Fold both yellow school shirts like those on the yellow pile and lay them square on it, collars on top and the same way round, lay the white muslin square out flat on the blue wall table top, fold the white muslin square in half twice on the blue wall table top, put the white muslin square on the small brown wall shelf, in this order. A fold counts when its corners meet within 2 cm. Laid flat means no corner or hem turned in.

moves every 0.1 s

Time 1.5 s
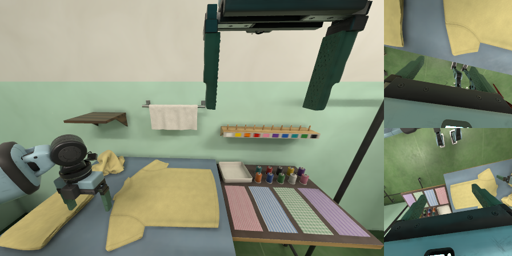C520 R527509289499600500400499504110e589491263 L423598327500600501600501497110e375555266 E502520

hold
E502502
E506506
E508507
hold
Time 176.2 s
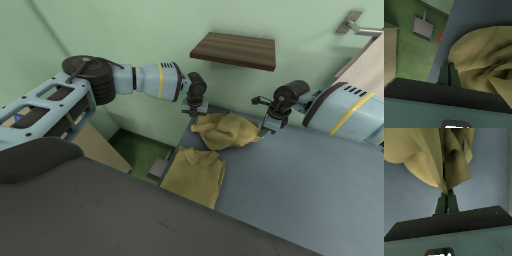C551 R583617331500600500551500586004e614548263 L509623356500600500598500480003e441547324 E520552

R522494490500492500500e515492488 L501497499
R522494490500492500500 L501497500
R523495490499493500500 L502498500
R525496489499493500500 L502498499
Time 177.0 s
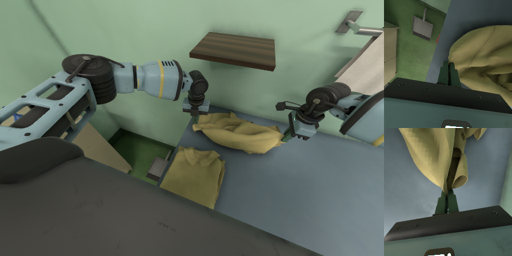C551 R601614323500600500534500594004e625545252 L510621355500600500598500480003e442546324 E520552

L500500500
hold
hold
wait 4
R500500499
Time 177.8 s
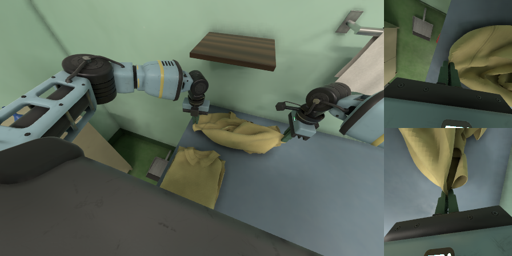C551 R601614323500600500534500594004e625545252 L510621355500600500598500480003e442546324 E520552

B499497500
B499493500
B498489500
R501500500 B498486500
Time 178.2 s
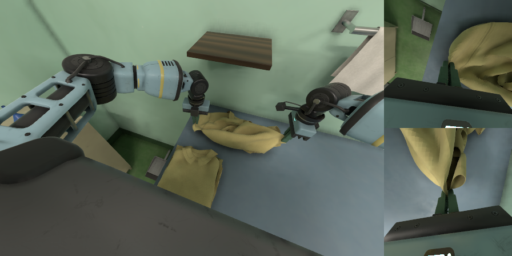C551 R601614323500600500534500594004e625545252 L510621355500600500598500480003e441546325 E520552

B497482500
B497479499
B496477499
B495474500
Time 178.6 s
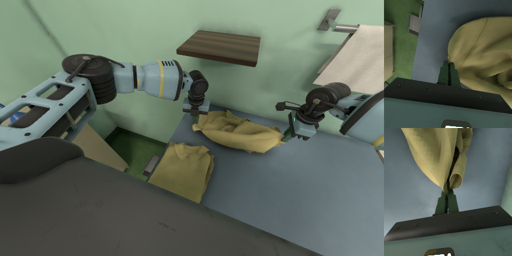C551 R601614323500600500534500594004e624545252 L510621355500600500598500480003e441546325 E520552

B495471500
B495469500
B495467499
L500500500 B494465499
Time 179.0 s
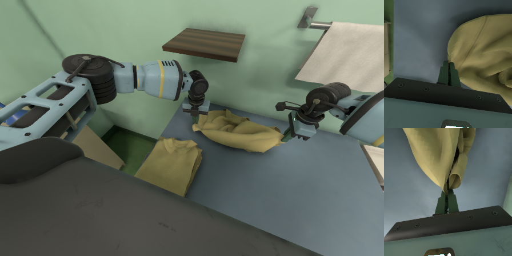C551 R601614323500600500534500594004e624545252 L510621355500600500598500480003e440546325 E520552

B494464500
B494463500
B494462499
B493461499
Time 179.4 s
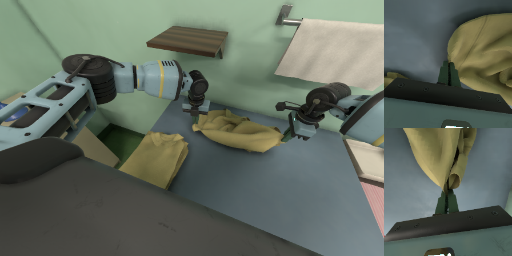C551 R601614323500600500534500594004e624545253 L510621355500600500598500480003e440546325 E520552

B493461500
B494462500
B494462499
B494463499
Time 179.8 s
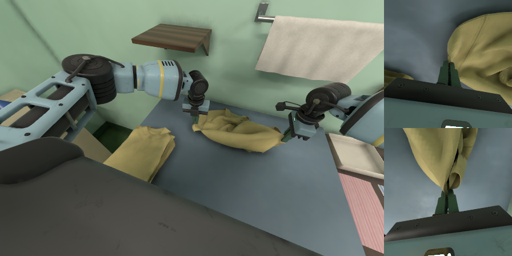C551 R601614323500600500534500594004e624545252 L510621355500600500598500480003e440546325 E520552

B494465500
B494467500
B495468499
B495470499
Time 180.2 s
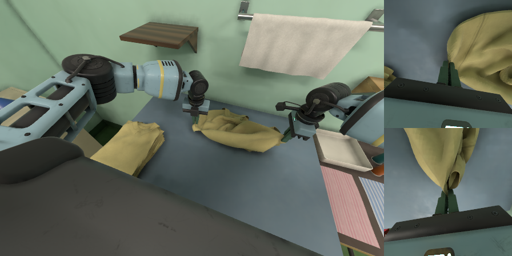C551 R601613323500600500534500594004e624545252 L510621355500600500598500480003e441546325 E520552

B495473500
B496475500
B497478500
B497482500
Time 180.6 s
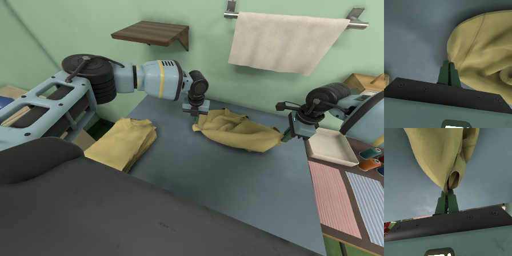C551 R601614323500600500534500594004e624545252 L510621355500600500598500480003e441546325 E520552

B497485500
B498488499
B499492499
B499495500
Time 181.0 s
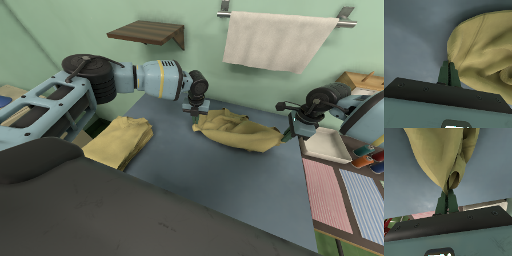C551 R601614323500600500534500594004e625545252 L510621355500600500598500480003e441546325 E520552

hold
hold
hold
hold
hold
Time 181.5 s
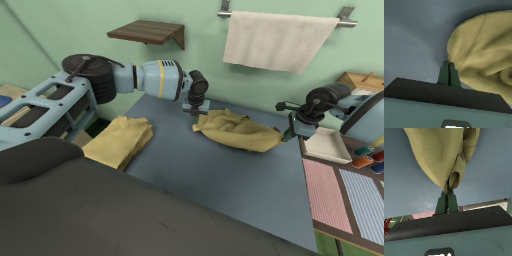C551 R601614323500600500534500594004e625545251 L510621355500600500598500480003e442546324 E520552

R503491498 L497488500500505500500
R506482497 L493476500500510500500
R507478496 L492471500500511500500
R507479495 L492472499500511500500
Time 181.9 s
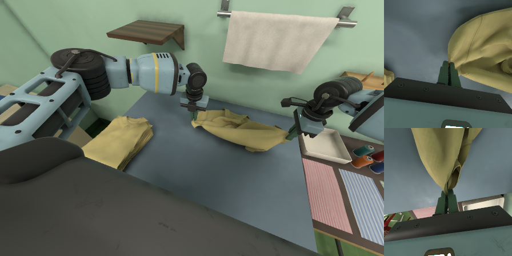C551 R603607322500600500534500594004e627542250 L508613355500600500595500469003e439542324 E520552

R507478496500499500500 L492472499500512500500
R507477496 L492472500500512500500e492483499
R506476495 L492472500499511500500
R505476494 L492471499499511500500
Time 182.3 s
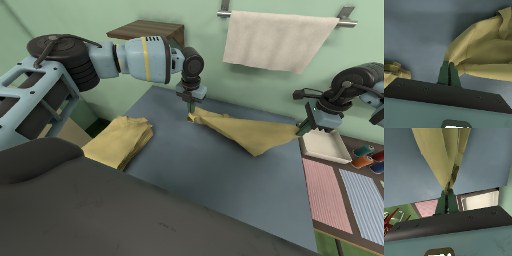C551 R606597320500600500533500594004e629538247 L504600355500600500588500453003e434536324 E520552

R505476495 L492471498500512500500
R505476495 L491471499501511500500
R505475495501500499500 L491471500502511500500
R504474495503499498500 L491471500503511500500
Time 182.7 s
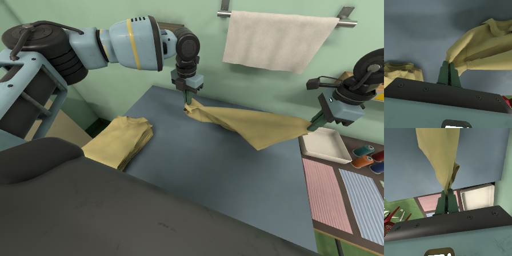C551 R608587318500600501533499594004e630533244 L501588354501600501579500438003e429530322 E520552

R504474495504499498500 L490470500504511500500e488483495
R505473495504500498500 L490471499504511500500
R505472494504501498500e504485489 L490471499504511501500
R505472493504501498500 L489470500505510501500
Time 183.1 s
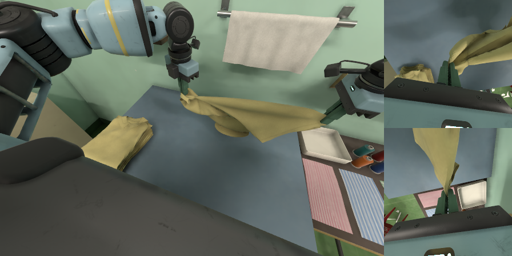C551 R609575316502600508533492594004e632528240 L497575353502600507567504426003e425524320 E520552

R505472492504500497500 L489470500505510501500
R504472491503500497500 L488470500505511501500
R505471491503501497500 L487470500505511501500
R506470491504501497500 L486470500505510501500
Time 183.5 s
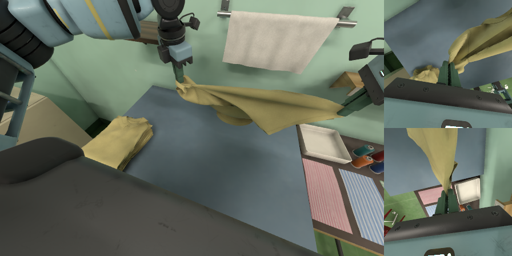C551 R609562313503599514532486594004e633523235 L494561352506599514554508416003e420519318 E520552

R506470490504501497500 L486470500505510501500e489486492
R507472490503501497500 L486472500504510502500
R507483493 L488483501503506503500
R508495497
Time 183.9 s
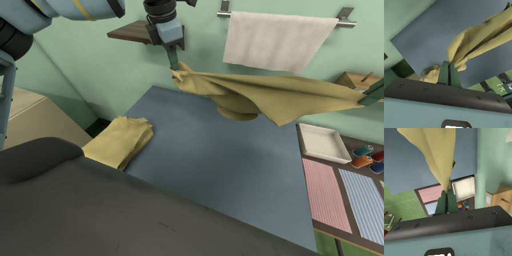C551 R608551310504598520531480593004e634520232 L492550351509598518542512410003e416515315 E520552

L492501505
hold
hold
hold
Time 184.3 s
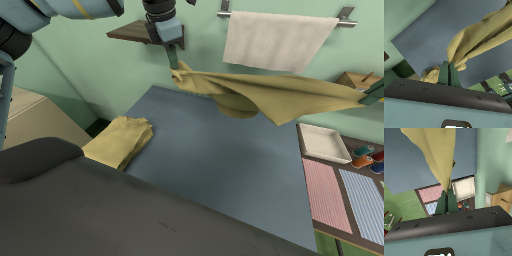C551 R608551310504598519531480593004e634520232 L491550351509598518542512410003e416515315 E520552

hold
hold
L492502504501499503500
hold
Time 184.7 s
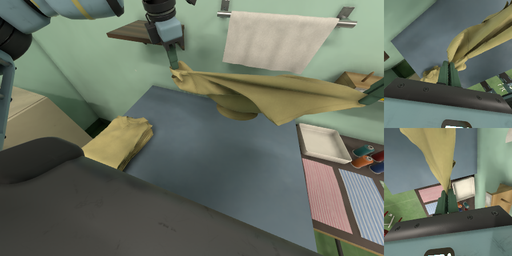C551 R608551310504598519531480593004e634520232 L492550351509598518542512410003e416515315 E520552

hold
hold
hold
hold
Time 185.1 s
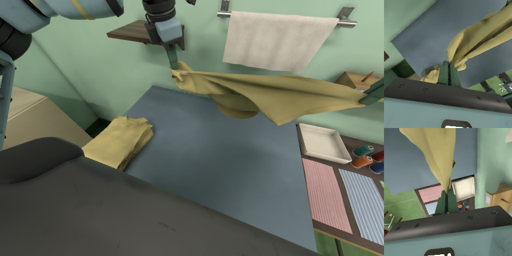C551 R608551310504598519531480593004e634520232 L492550351510598518542512410003e416515315 E520552

hold
hold
R507501498 L496502503
R504501499 L501502501
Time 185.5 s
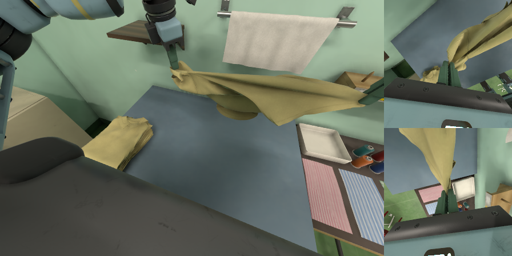C551 R608551310504598519532480593004e634520232 L492550351509598518542512410003e416515315 E520552

R502501500 L505502500
R499501501 L508501498
R497500502 L509501497
R496500502 L511501497
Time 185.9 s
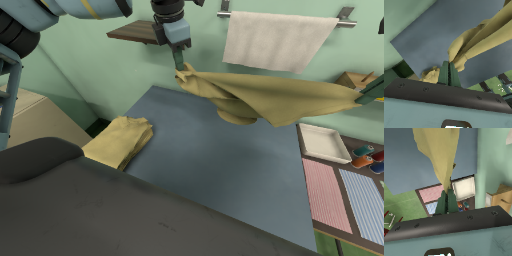C551 R606551311506598519532481593004e633519234 L496550349508598518542513410003e420514316 E520552

R496500502 L511501498
R496501502 L509500498
R497501502 L505500498
hold
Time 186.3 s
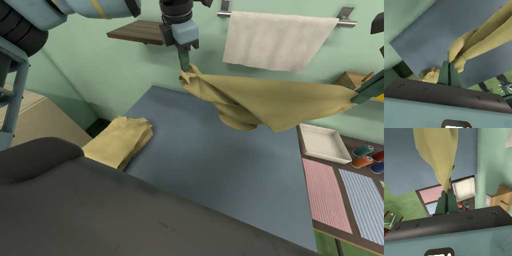C551 R604551312506598518532481593004e632519235 L500550348507598519542514411003e424514317 E520552

R500500500
hold
hold
hold
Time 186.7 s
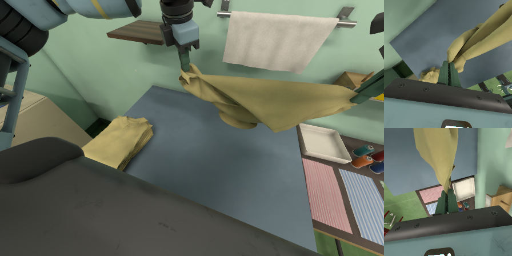C551 R604551312506598518532481593004e632519235 L500550348507598519543514411003e424514317 E520552

hold
hold
hold
hold
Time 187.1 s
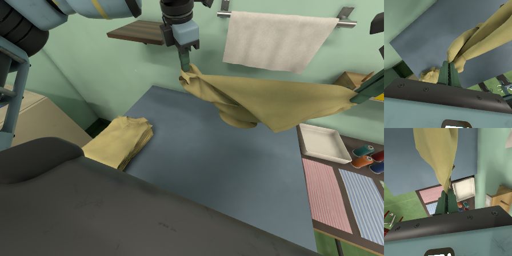C551 R604551312506598518532481593004e632519235 L500550348507598519543514411003e424514317 E520552

hold
hold
hold
L500500500
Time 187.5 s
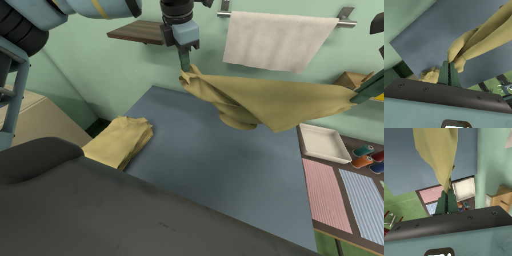C551 R604551312506598518532481593004e632519235 L500550348507598519543514411003e424514317 E520552

hold
R501500500 L500500501
R508502505501500499500 L508503507501501500500
R517505510502501499500 L518506515502502500500
R521508511503501500500 L522508519502502500500e521501504
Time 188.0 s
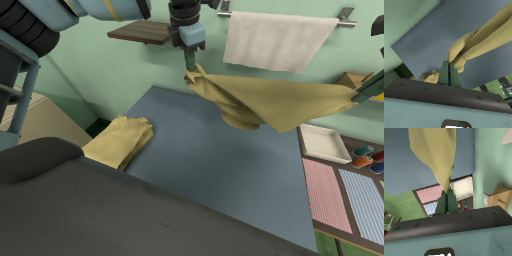C551 R609553314507598520533479592004e632520235 L505552352507598520541515410003e428514318 E520552

R520510509503501500500 L521509519503502500500e521500503
R516510506503501499500e503503496 L519510516504503500500
R512511504503501498500 L516512514503503500500
R510511503 L513512513503503499500
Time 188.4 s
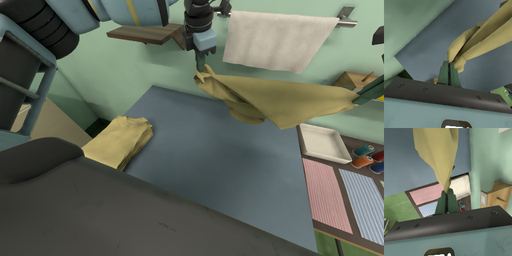C551 R615557317509597524534474591004e634522233 L513556359508597524537519409003e437515320 E520552

R509514502502500499500 L511514511503502499500
R506514501503501499500 L508514508503502500500
R504514500503501499500 L505515505503503500500
R501515498502502500500 L502516503503503500500
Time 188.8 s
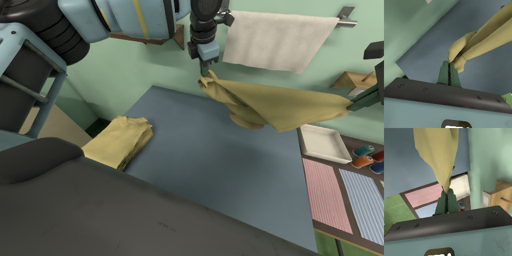C551 R617563317510596527534471589004e636525231 L517562362510596527534522409003e439519321 E520552

R497516495501503501500 L499517501502504501500
R494519491501504501500 L498519499501504501500
R493520486501504501500 L497520498500504501500
R491522483500504501500 L497521498500504501500
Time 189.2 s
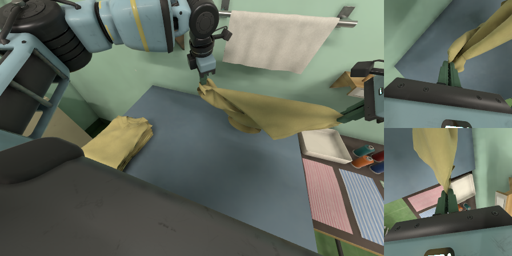C551 R615572313510595528540470587004e638529228 L516571362510596528528524407003e437523322 E520552

R490523482500504502500 L497523497500504502500e496507501
R489524481499505502500 L496524497500505502500e496506501
R488525479498506502500 L496525496500505502500
R485526477497507503500e504506490 L495527494499505502500
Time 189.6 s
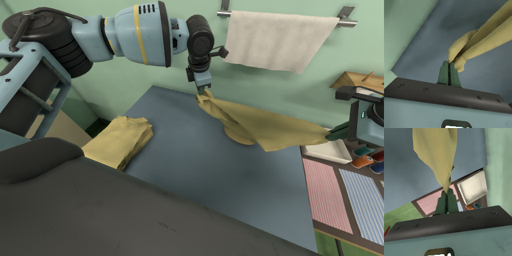C551 R609583304509596526548473584004e640533223 L514582360509596527521524405003e436526322 E520552

R484527475497507503500 L494526493499505501500
R483528473497506503500 L493528492499504502500
R482529473497506503500 L492530491499504502500
R483527474498506502500 L494527492499505502500
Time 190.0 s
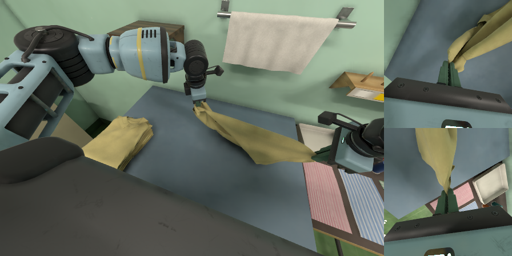C551 R602596293507597521557478580004e642537219 L512595357509597524514523404003e433532323 E520552

R484526475497507502500 L494526492499505502500
R485526477497506503500 L494525493499505502500
R485527479496505502500 L495526492498504502500
R485528479496504502500e500508502 L496526493498504502500e498510500
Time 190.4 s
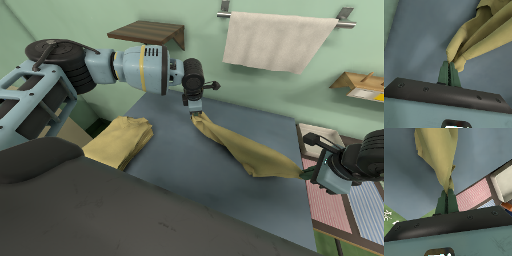C551 R595607283506599516564484575004e642542218 L510606353508597521506521402003e432538324 E520552

R485528479496504502500e500508502 L495527493498504502500e498509500
R485527480497504502500e499510502 L495526492498504501500e500510501
R485527481497504502500 L496525492498504501500
R487524482496504502500 L496523493498504502500
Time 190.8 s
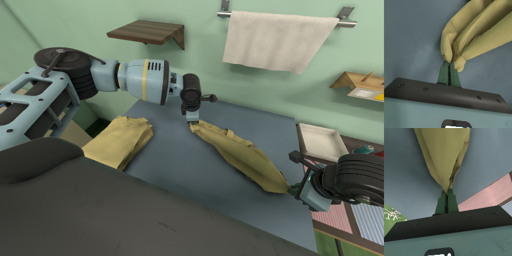C551 R588619274504599511569490572004e642546218 L508617350507598518500518402003e431542324 E520552

R489521485496504502500 L497520494498504502500
R491516488496504502500 L498515496498504502500
R494510490496504501510 L498509497498503502500
R497504493498503501509 L499504499498502501500
